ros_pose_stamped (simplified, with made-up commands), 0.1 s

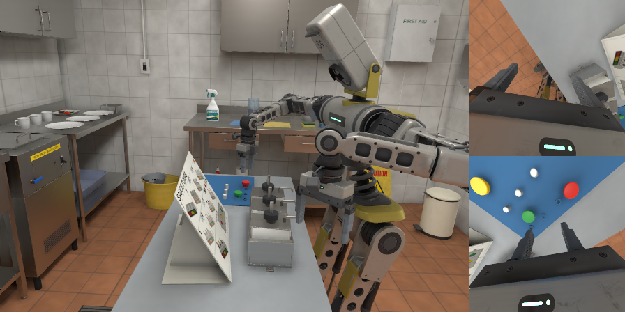R 334 -363 125, 0 0 -100, -69 -73 0, 54. L 310 380 233, 1 0 -100, 55 -84 0, 110. Base. Camera 629 1033 607, -16 -94 -29, -99 16 2
right_pose: {position: {x: 0.3337, y: -0.3632, z: 0.1254}, orientation: {x: -0.929, y: 0.369, z: 0.001, w: 0.002}}
right_gripper: {position: 0.0543}
left_pose: {position: {x: 0.3097, y: 0.3800, z: 0.2328}, orientation: {x: 0.958, y: 0.286, z: 0.003, w: 0.001}}
left_gripper: {position: 0.1100}
base: {forward: 0.0000, left: 0.0000, turn_left: 0.000}

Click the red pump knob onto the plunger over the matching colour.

right_pose: {position: {x: 0.3252, y: -0.4161, z: 0.1090}, orientation: {x: -0.929, y: 0.370, z: 0.000, w: 0.002}}
left_pose: {position: {x: 0.3095, y: 0.3798, z: 0.2330}, orientation: {x: 0.958, y: 0.286, z: 0.003, w: 0.001}}
base: {forward: -0.0001, left: 0.0000, turn_left: 0.000}
